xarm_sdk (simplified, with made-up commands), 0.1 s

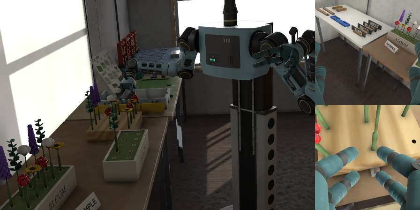R 269 -561 123, 64 37 -67, 50 -86 0, 22, tips 18 -19 131, 19 19 131, -19 19 131, -19 -19 131. L 375 427 437, 96 -14 -23, -11 -99 13, 112, tips 19 66 131, 19 -66 131, -19 -66 131, -19 66 131. Base. Camera 1567 1211 752, -63 -72 -29, -74 67 -8
right.set_servo_cartesian([268.8, -561.0, 123.4, -179.9, -47.9, 30.1])
right.set_gripper_position(164)
right.move_thumb(18.5, -18.7, 131.0)
right.move_index(18.6, 19.1, 131.2)
right.move_middle(-18.6, 18.8, 131.0)
right.move_ring(-18.6, -19.0, 131.5)
left.set_servo_cartesian([374.9, 427.4, 437.1, 150.7, -74.8, 21.9])
left.set_gripper_position(850)
left.move_thumb(18.6, 66.1, 131.0)
left.move_index(18.6, -66.1, 131.0)
left.move_middle(-18.6, -66.1, 131.0)
left.move_ring(-18.6, 66.2, 131.0)
base.move(0.0, 0.0, 0.0)

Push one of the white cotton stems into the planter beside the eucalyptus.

right.set_servo_cartesian([289.7, -563.4, 96.7, -180.4, -47.3, 31.5])
right.set_gripper_position(163)
right.move_index(18.6, 19.0, 131.2)
right.move_middle(-18.6, 18.6, 131.2)
right.move_ring(-18.6, -18.9, 131.5)
left.set_servo_cartesian([375.1, 427.4, 437.0, 150.7, -74.8, 22.0])
base.move(0.0, 0.1, 0.0)
